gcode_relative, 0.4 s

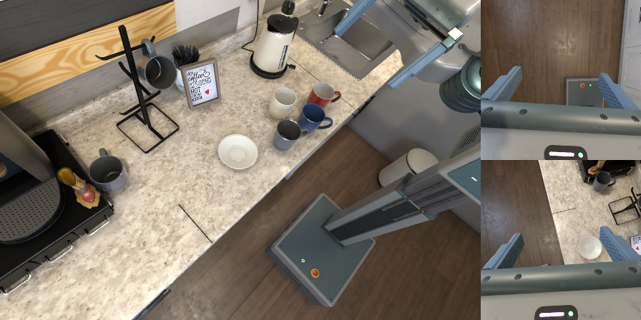R 327 -414 583, 61 -14 -78, -18 -98 4, 110. L 439 381 388, 34 -9 -93, -8 -99 6, 110. Camera 718 -346 809, -42 -24 -87, -71 69 15

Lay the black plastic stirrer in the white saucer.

T1 G91 G1 X0.7 Y-0.6 Z-0.1
T2 G91 G1 X1.1 Y-1.0 Z0.0
